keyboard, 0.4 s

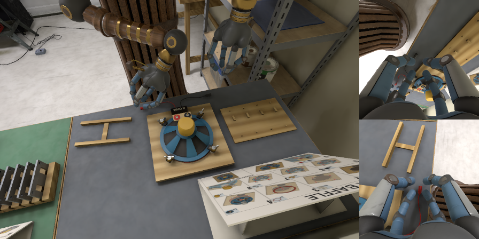R -190 565 478, -58 78 -25, 28 48 83, 36, tips 0 -28 179, 27 0 179, 0 27 179, -27 0 178. L 157 473 566, -12 99 -11, 99 12 -2, 35, tips 0 28 179, 27 0 179, 0 -27 179, -27 0 179. Base. Camera 621, -3 83 56, 100 4 0

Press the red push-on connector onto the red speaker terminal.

R> a1 f28 i2 e1 j2
